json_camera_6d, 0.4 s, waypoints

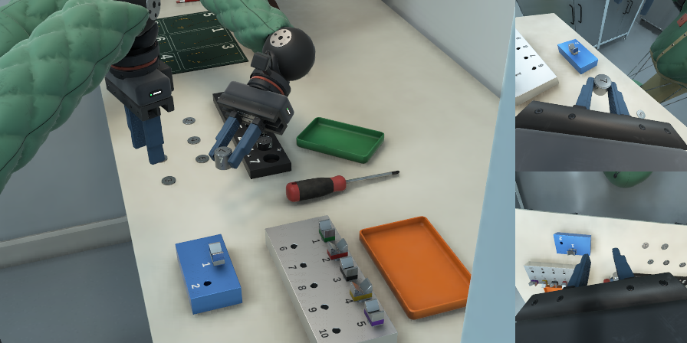R -152 -35 974, 5 82 57, -56 -45 70, 41. L -50 -24 1098, -49 82 -31, -82 -30 50, 27. Camera 699, -5 -82 -57
{"right": {"position": [-0.152, -0.035, 0.974], "rotation": [-0.830, 0.352, -0.434, -0.556, -0.447, 0.701], "gripper": 0.041}, "left": {"position": [-0.050, -0.024, 1.098], "rotation": [-0.312, -0.497, -0.809, -0.817, -0.295, 0.496], "gripper": 0.027}}

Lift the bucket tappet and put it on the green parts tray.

{"right": {"position": [-0.180, -0.044, 0.936], "rotation": [-0.895, 0.291, -0.338, -0.443, -0.488, 0.752], "gripper": 0.041}, "left": {"position": [0.014, -0.055, 1.154], "rotation": [-0.213, -0.472, -0.856, -0.933, -0.163, 0.322], "gripper": 0.000}}
